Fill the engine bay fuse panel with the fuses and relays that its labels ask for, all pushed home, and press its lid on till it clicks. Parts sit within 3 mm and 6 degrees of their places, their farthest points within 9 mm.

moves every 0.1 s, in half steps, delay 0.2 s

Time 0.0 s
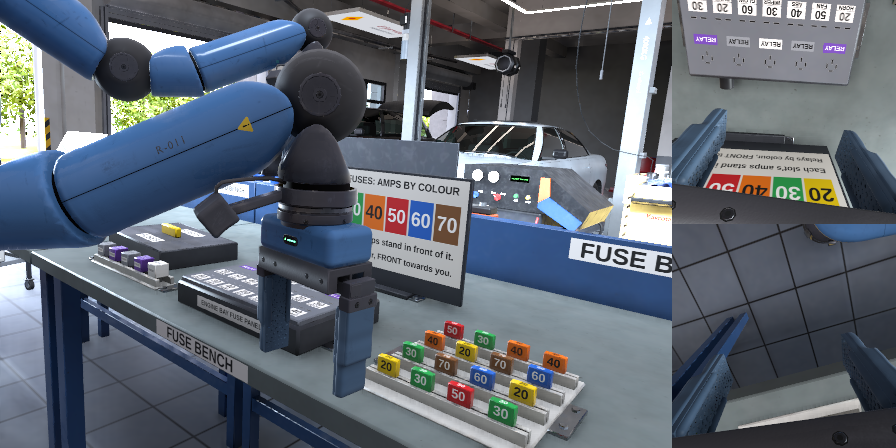C511 R497555354500600500432500573094e421522352 L486518482500600500432500573094e414483456

hold
R500494500 L500494500
R500480500e500482500 L500480500e500482500
R500464500e500464500 L500464500e500464500
R500460500e498456499 L500458500e500458500
R498466499e498462499 L498466499e498464499
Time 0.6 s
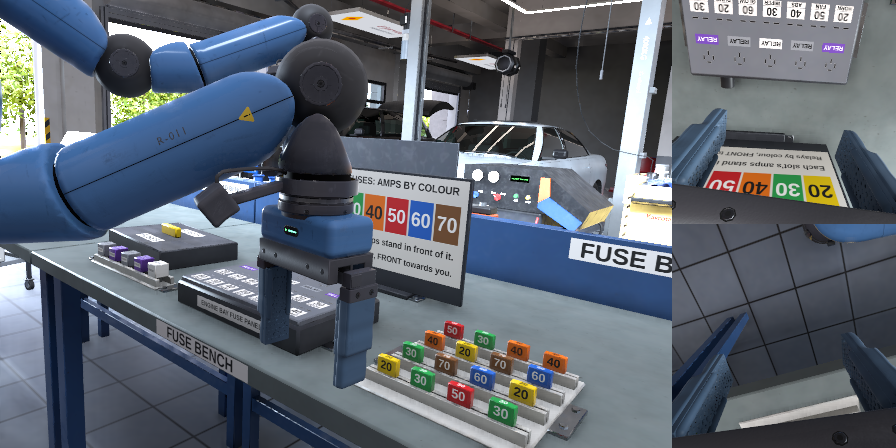C511 R497551354500600500432500573094e421518352 L487514482500600500432500573094e414478456

R498480499e498478499 L498480499e498480499
hold
hold
hold
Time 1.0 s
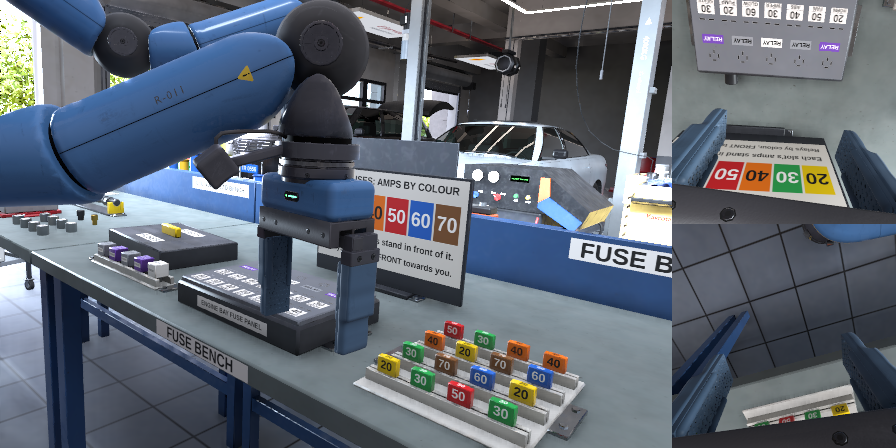C511 R497546354500600500432500573094e421513352 L486509482500600500432500573094e414474456

hold
hold
B502498501
B507494504
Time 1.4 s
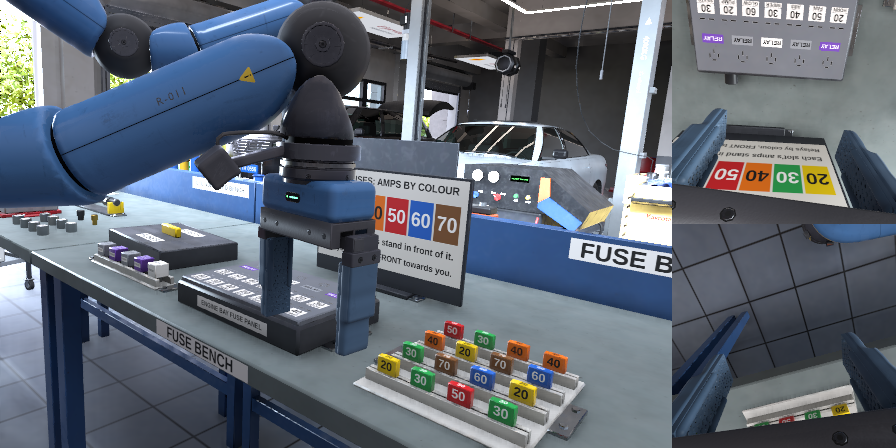C511 R497546354500600500432500573094e421513352 L486509482500600500432500573094e414474456

B515487507
B522481510
B527477513
B530475515
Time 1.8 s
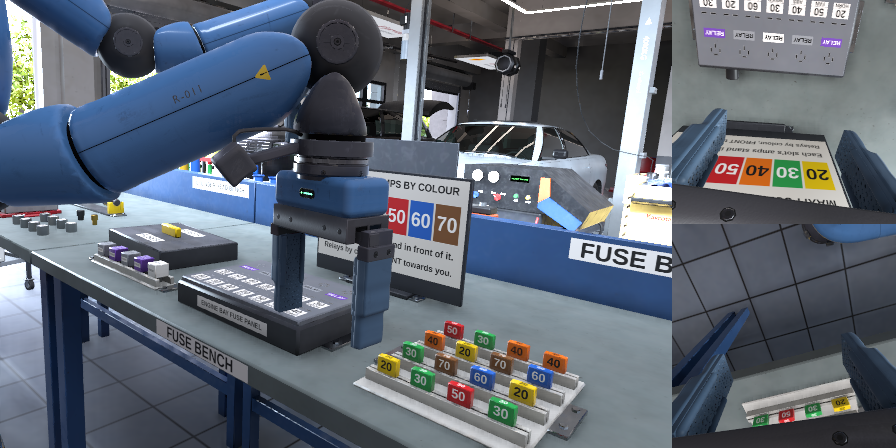C511 R504545356501600500431500572094e429513353 L490508485501600500431500572094e420474457

B530474515
B528476514
B525479513
B521483510
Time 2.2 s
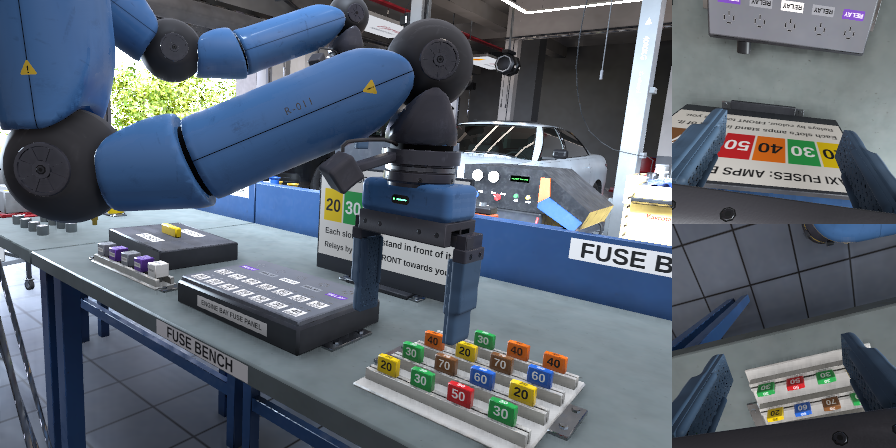C511 R524547364500600500427500569094e448513357 L505510491500600500427500569094e434474461

B514488507
L496498499 B507494504
hold
hold
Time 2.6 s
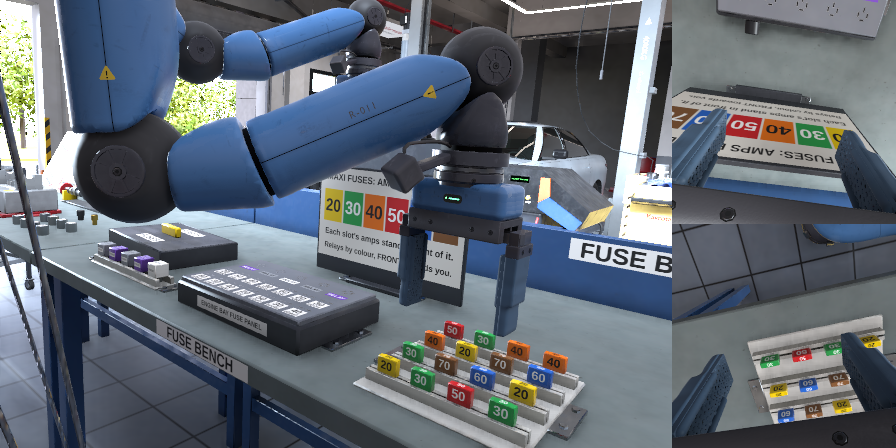C511 R533547368500600500426500567094e457513359 L511510495500600500426500567094e441474463

hold
hold
hold
hold
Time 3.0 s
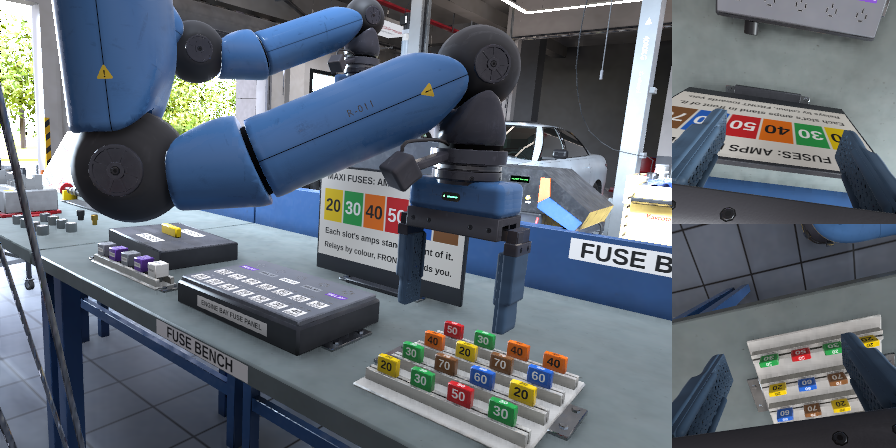C511 R531546368500600500426500567094e456513359 L509509495500600500426500567094e440474463

R501502502500492500460 L485514500500508500460
R497502505500482500460 L463528500500516500460
R494502509500474500460 L439548503500526500460
R491502512500466500500 L425564503500534500500
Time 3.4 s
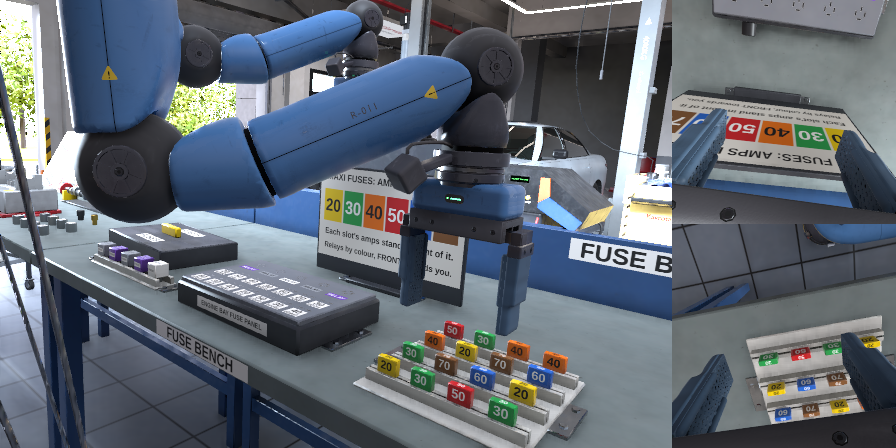C511 R532547368500600500422500562093e456513359 L507512495500600500430500571094e437478462

R489502518500462500460 L417570503500536500460
R491502525500462500460 L414566504500536500471
R490504528500462500500 L412562506499536502500
R489508534500462500500 L408556503499536502500
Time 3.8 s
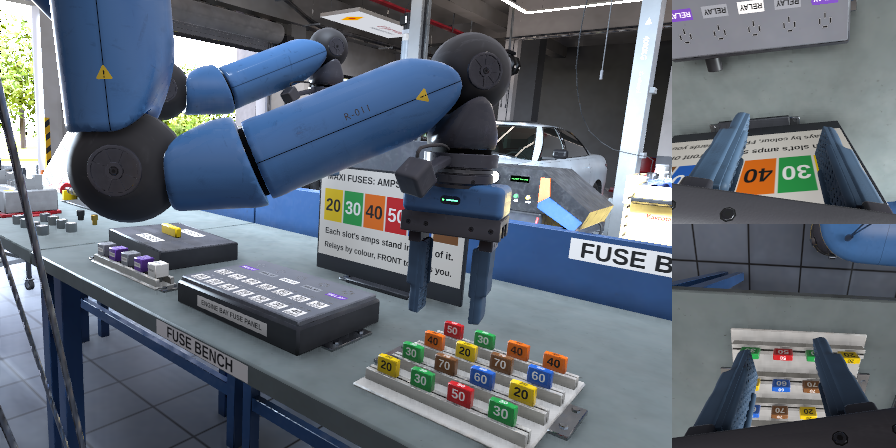C511 R530547372500600500408500539035e455513359 L489527496501600500451500587044e422493459

R486508536500462500500 L404550502500536500500
R484508535500462500500 L400544503500536500500
R484508535502464501500 L398538504500536500500
R486508538502464501500 L396532503499536502500
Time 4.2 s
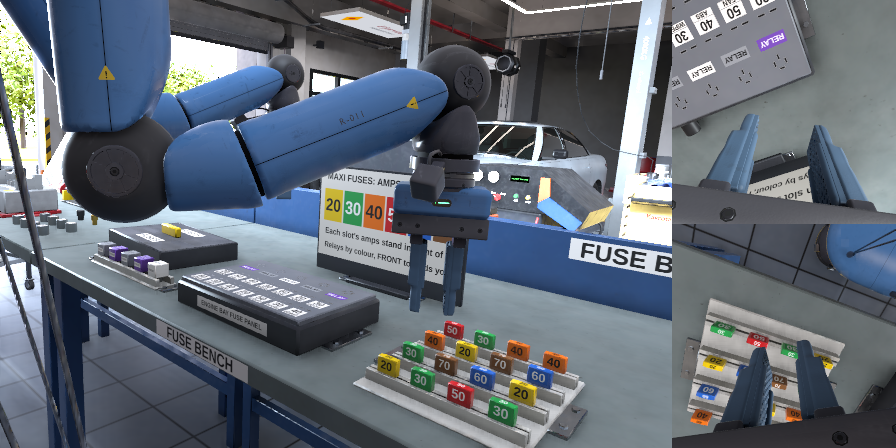C511 R528549380500600499400500510024e454513359 L468538497501600500477500597044e405504453

R486510536500462500500 L396528503499536502500
R487510534500462500500 L396524503502536501500
R489510532500462500500 L394518503502538501500
R490510530502462501500 L393514505499538502500
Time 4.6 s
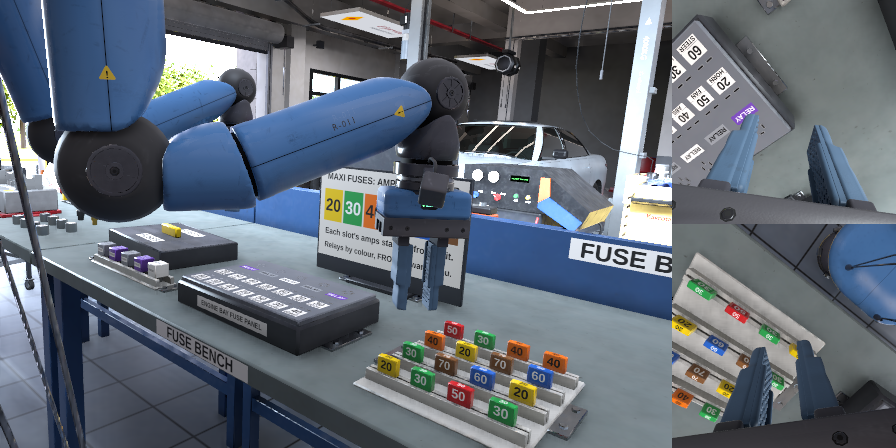C511 R524551388500600500402500481024e453513359 L445544497501600500505500600044e388510446

R489510526502464501500 L393510505499536502500
R490508522500464500500 L392508502499536502500
R493508517500462500500 L398504504499536502500
R496508515500462500500 L406506504502536501500
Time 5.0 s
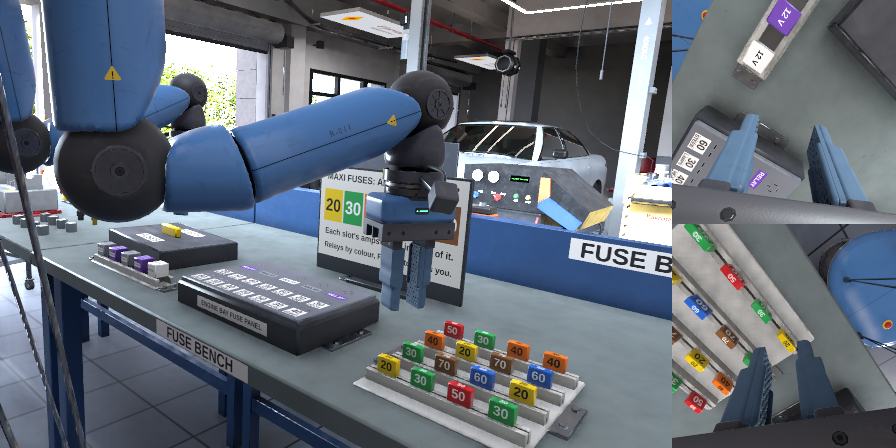C511 R522554394500600500411500454024e453513359 L421547498500600500533500595044e376513437

R497508512500462500500 L429520504502536501500
R496508507500464500500 L454534502499536502500
R497506503502472501500 L477534502499530502500
R499504502502480501500 L493526502502520501500
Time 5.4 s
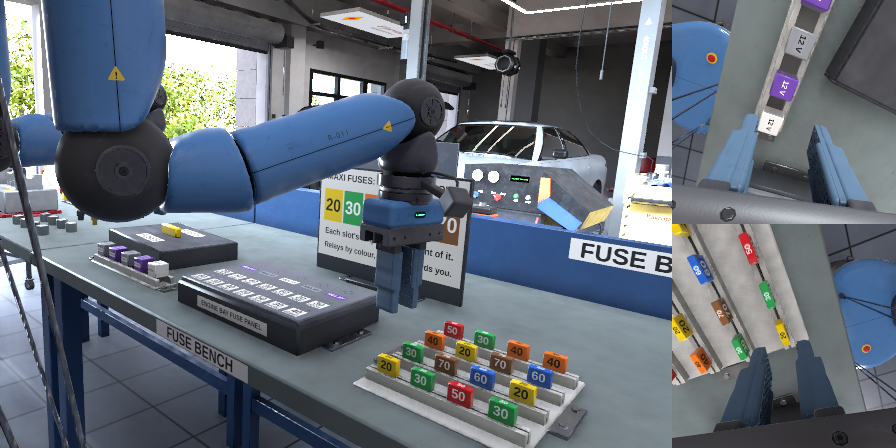C511 R521555396500600499428499431024e453513359 L405551499501600500557500582044e372513429

R502502501500488500500 L500514500502510501500
hold
L500500500
hold
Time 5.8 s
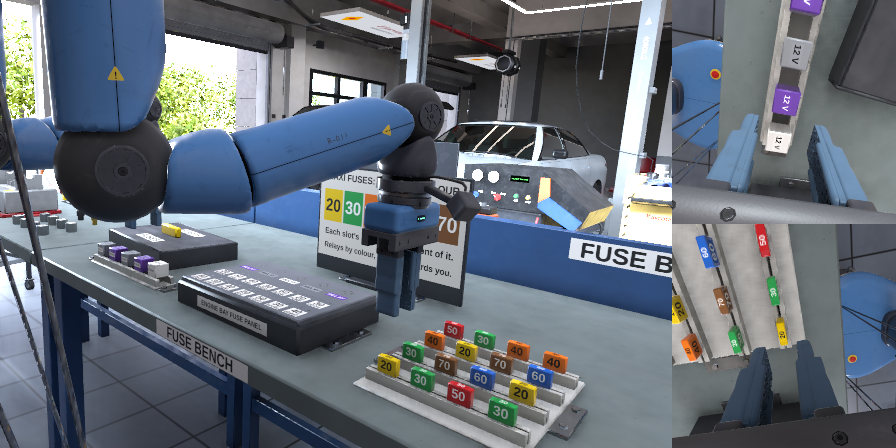C511 R521556397500600500435500424024e453513359 L404555499500600500565500576044e371513428

hold
hold
R498498499
hold
L498498499
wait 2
L500500500
R499508502
R497522505
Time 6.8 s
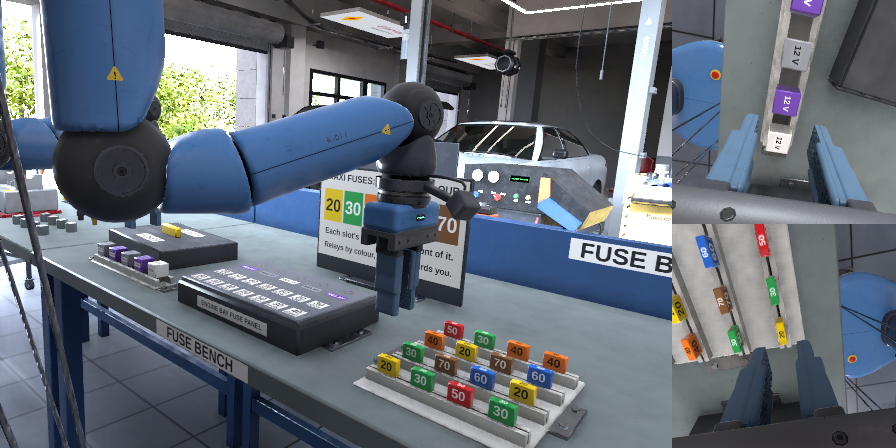C511 R521556397500600500435500424024e453513359 L404555499500600500565500576044e371513428

R496544507
R498564506501500498500
R499568504
R499560502
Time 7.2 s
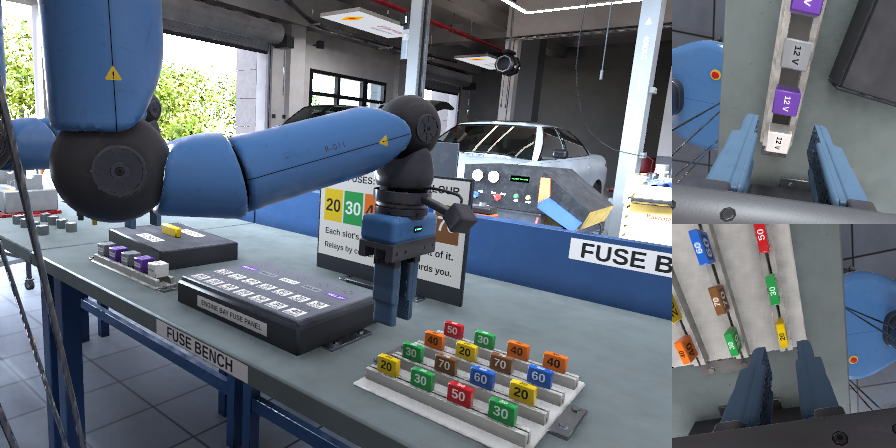C511 R521563398500600500435500424024e452513358 L404555499500600500565500576044e371513428

R500542500
R500524500
R500512500500500500476
R500506500
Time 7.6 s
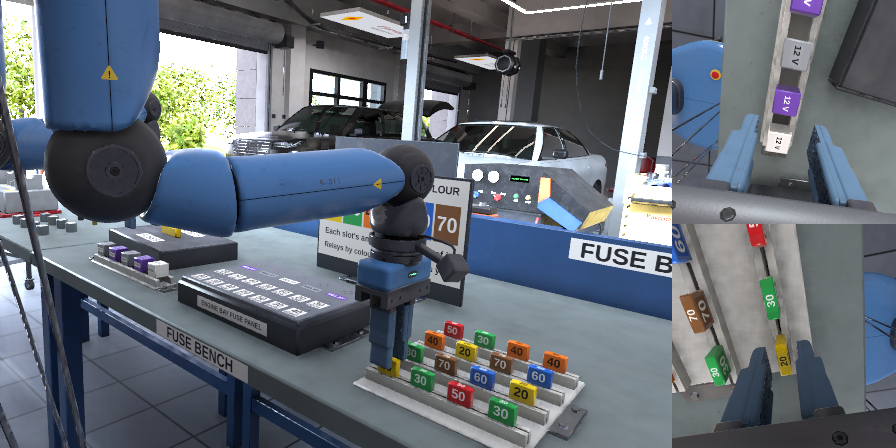C511 R521575398500600500435500424024e451513358 L404555499500600500565500576044e371513428

hold
hold
hold
hold
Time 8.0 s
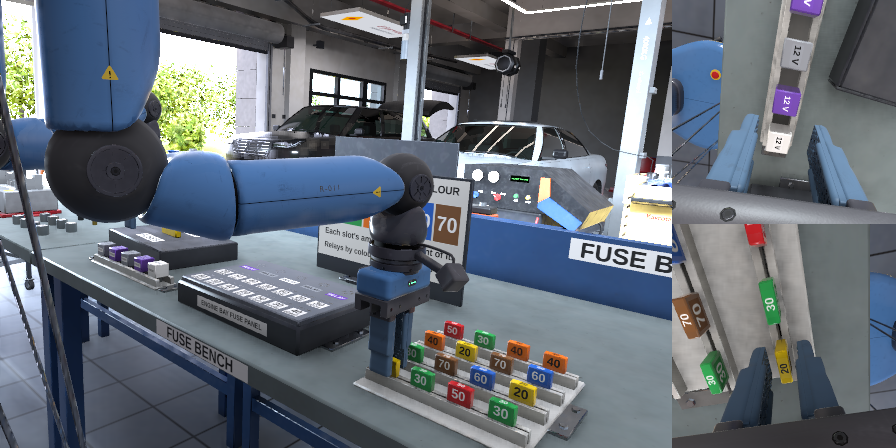C511 R521576398500600500435500424019e451513358 L404555499500600500565500576044e371513428

hold
hold
hold
R500482500
R498462501
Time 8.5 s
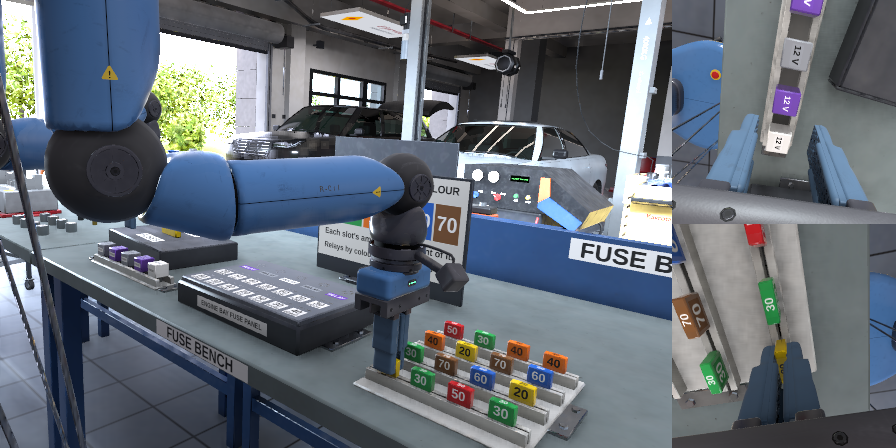C511 R521576398500600500435500424008e451513358 L404555499500600500565500576044e371513428

R486440515
R473426532
R457436553
R442456570
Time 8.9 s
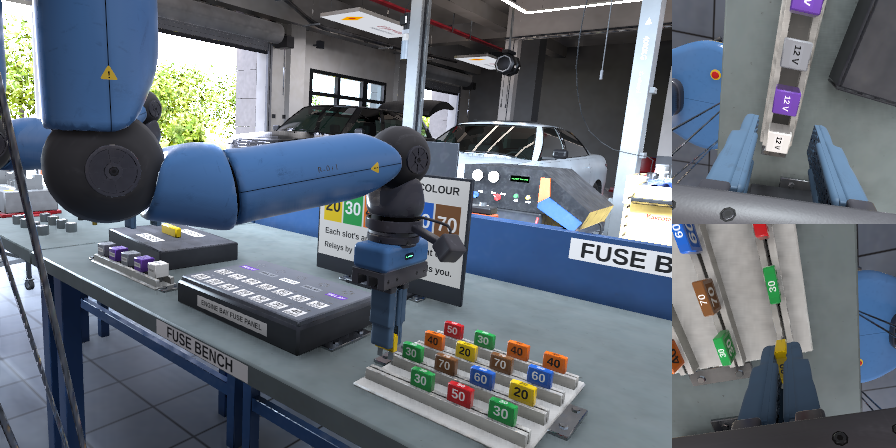C511 R518564402501600500435500424008e451513358 L404555499500600500565500576044e371513428

R436472578
R433484582
R432494584
R432498584
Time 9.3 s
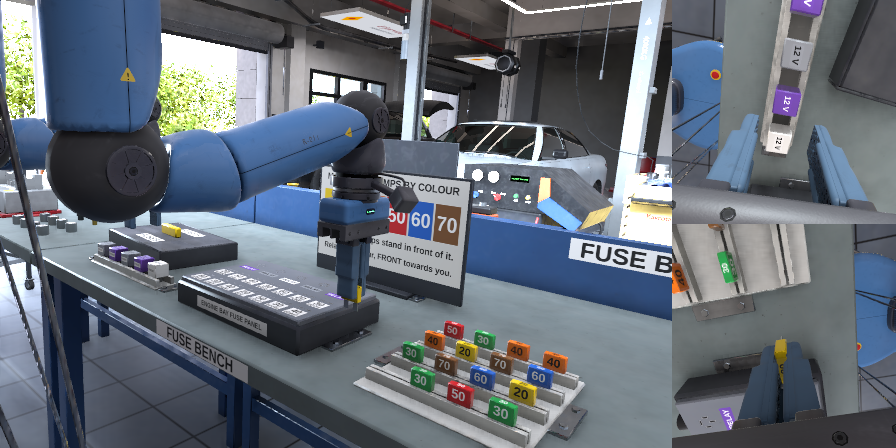C511 R504557418501600499435500424008e452513359 L404555499500600500565500576044e371513428

R432500584
R430500585
R430502585
R432502584
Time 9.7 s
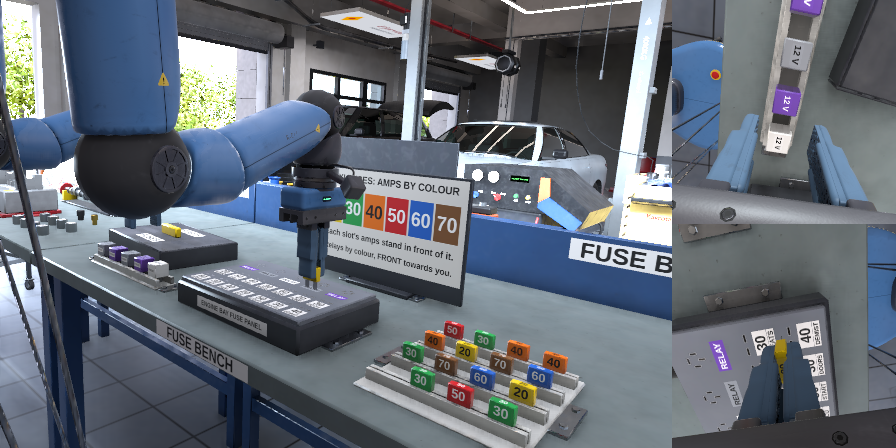C511 R489556436501600500435500424008e456513365 L404555499500600500565500576044e371513428

R432500584
R430500585
R432500584
R432500584
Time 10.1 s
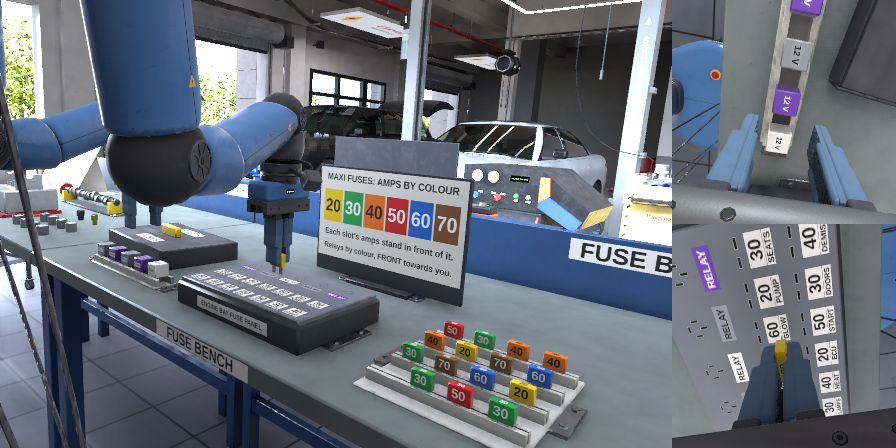C511 R474557454501600499435500424008e457511378 L404555499500600500565500576044e371513428

R432500584
R433502580
R443508568
R457514553
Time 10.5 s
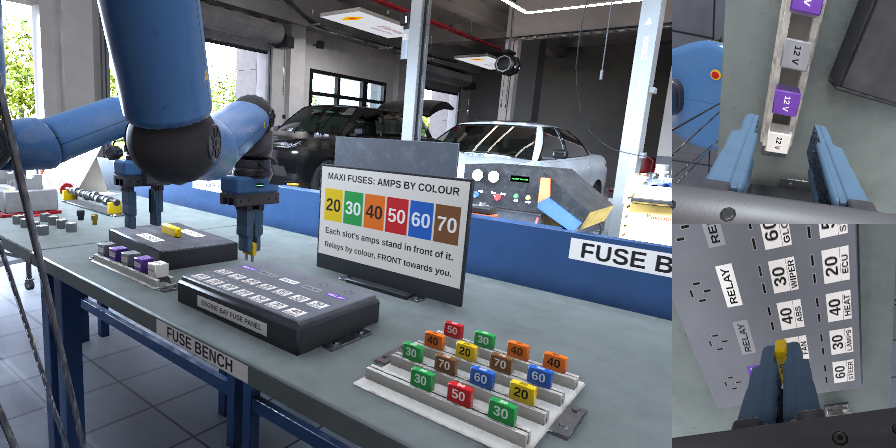C511 R460557472501600499435500424008e455506393 L404555499500600500565500576044e371513428

R478520529
R494520509
R500512500
R501504498
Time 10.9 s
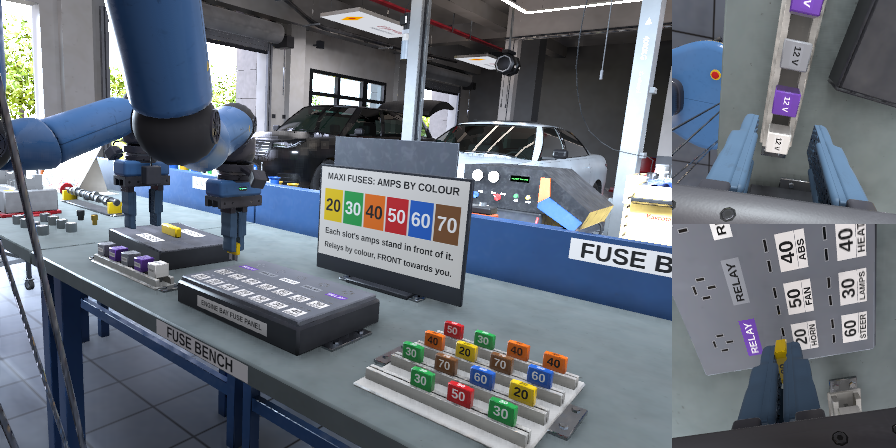C511 R454561480500600500435500424008e453503400 L404555499500600500565500576044e371513428

hold
hold
R499508502
R500514500
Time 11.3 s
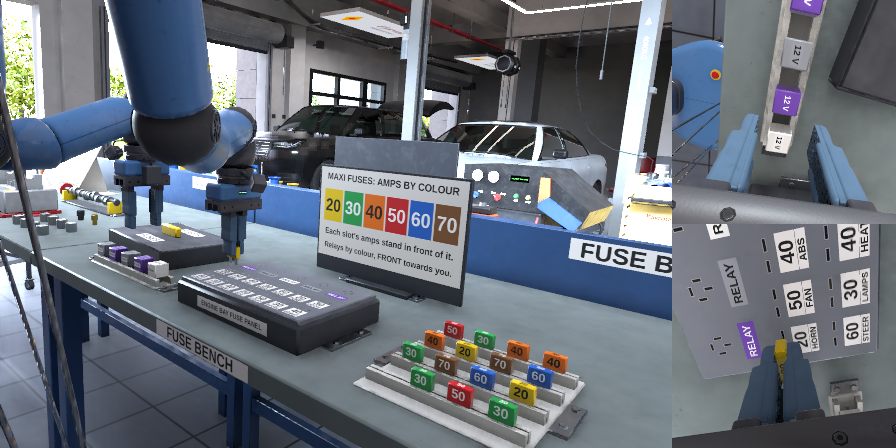C511 R454562480500600500435500424008e453503400 L404555499500600500565500576044e371513428

R500512500
R500510500
R500512500
R499514498
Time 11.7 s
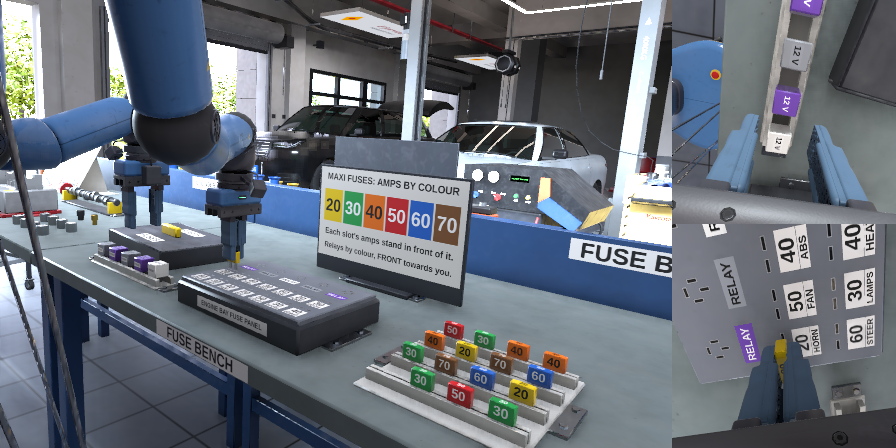C511 R454564480500600500435500424008e453503400 L404555499500600500565500576044e371513428

R501520498
R500526500
R500526500
R500530500
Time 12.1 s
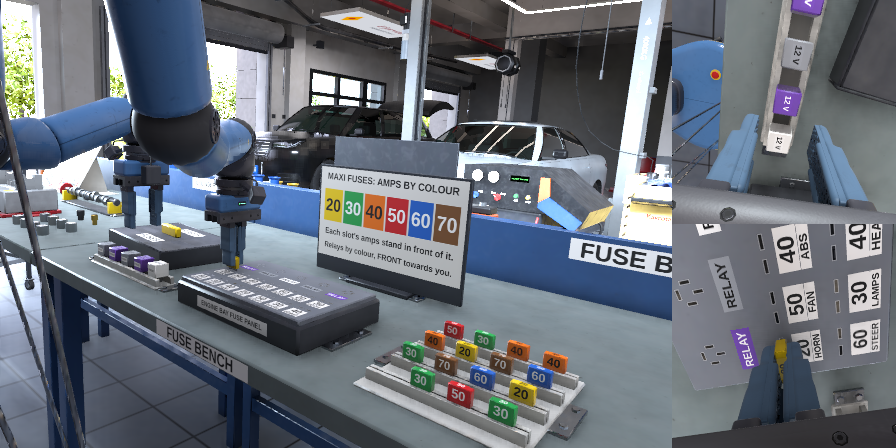C511 R454567480500600500435500424008e453503400 L404555499500600500565499576044e371513428

R500526500
hold
hold
R500512500
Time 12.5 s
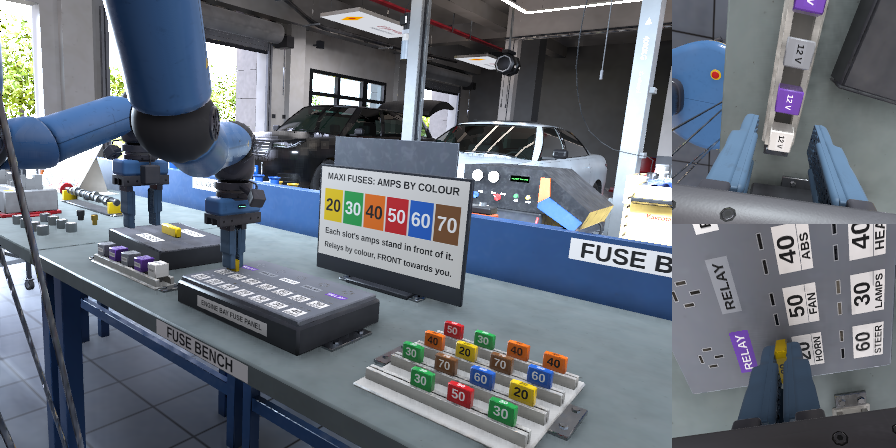C511 R454568480501600500435501424008e453502401 L404554498500600501565499576044e371513428

R500502500500500500516
R500498500
hold
hold
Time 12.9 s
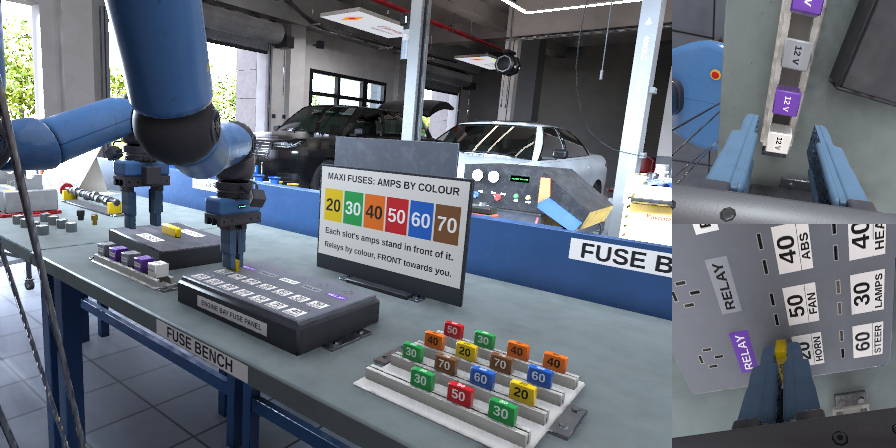C511 R454568480500600500435500424013e453503400 L404555499500600500565500576044e371513428

R501496498
R503480497
R508464492
R532460471
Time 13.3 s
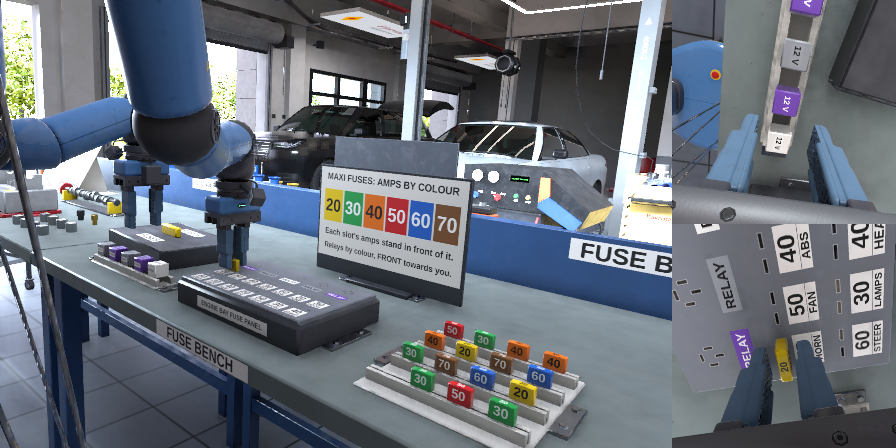C511 R454566480500600500435500424024e453503400 L404555499500600500565500576044e371513428

R557468447
R574480431
R582490424
R584498423
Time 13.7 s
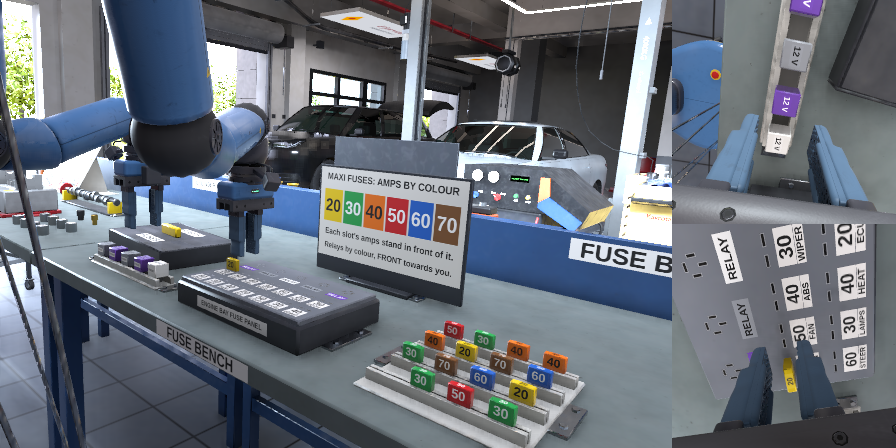C511 R465559470500600500435500424024e456507390 L404555499500600500565500576044e371513428

R583500422
R582500424
R584500425
R584502425
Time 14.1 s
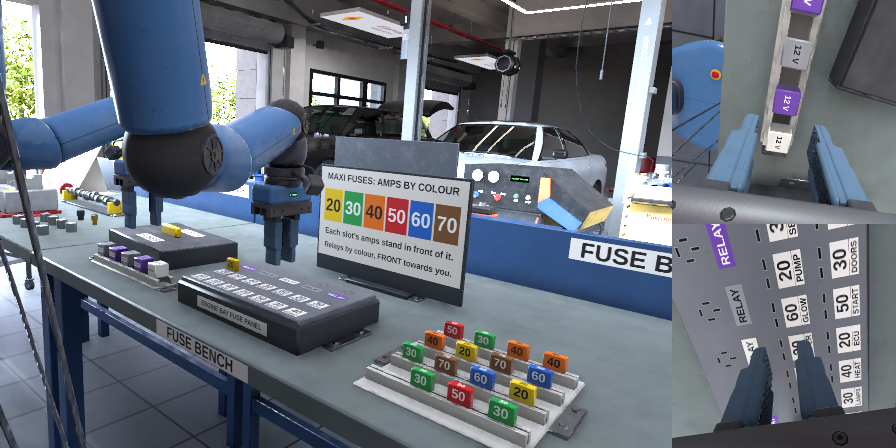C511 R483558453500600500435500424024e459511377 L404555499500600500565500576044e371513428

R582502424
R584500423
R584500423
R584500425
